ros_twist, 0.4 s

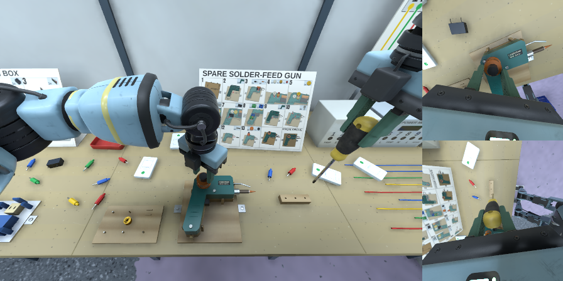R 416 -267 297, 0 0 -100, -98 -22 0, 31. L 450 21 112, 0 1 -100, -59 -81 -1, 38. Base. Head 0 45. Camera 204 0 490, 71 0 -71, 0 -100 0

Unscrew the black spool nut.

right_twist: {linear: {x: 0.000, y: 0.000, z: 0.000}, angular: {x: 0.00, y: 0.00, z: 0.00}}
right_gripper: {position: 0.000}
left_twist: {linear: {x: 0.001, y: 0.000, z: -0.016}, angular: {x: 0.00, y: 0.00, z: 0.02}}
left_gripper: {position: 0.026}
cmd_vel: {linear: {x: 0.000, y: 0.000}, angular: {z: 0.000}}
head: {pan: 0.00, tilt: 0.00}
